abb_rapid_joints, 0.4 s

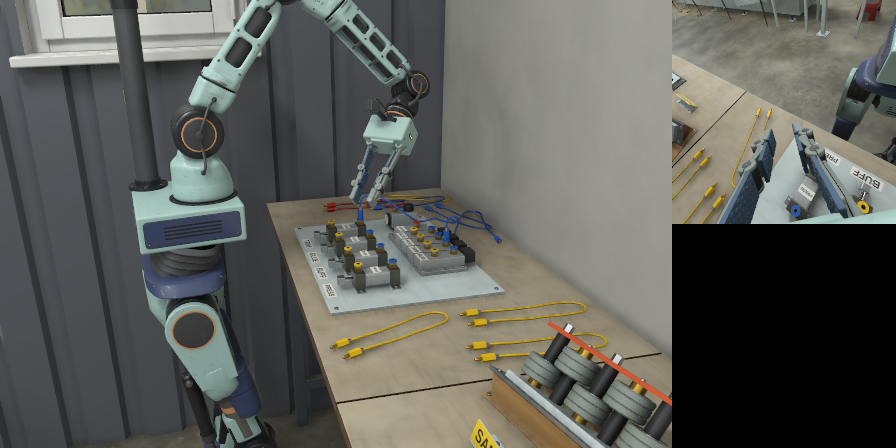R joints 3 30 -8 107 -30 79 146, 334 -201 1087, -58 -45 -68, -62 78 1, 28. Torso joints 439. Base. Camera -121 -1340 1454, 31 89 -33, 94 -33 -3
MoveAbsJ [2.5,30.1,-8.3,107.0,-29.9,79.4,145.8], vmax, fine, tool0;
g_MoveTo 27.7;
Set_torso [438.7];
Set_base [0.0,0.0,0.0];

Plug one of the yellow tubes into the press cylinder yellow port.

MoveAbsJ [13.6,41.7,-14.2,100.0,-27.4,72.3,143.0], vmax, fine, tool0;
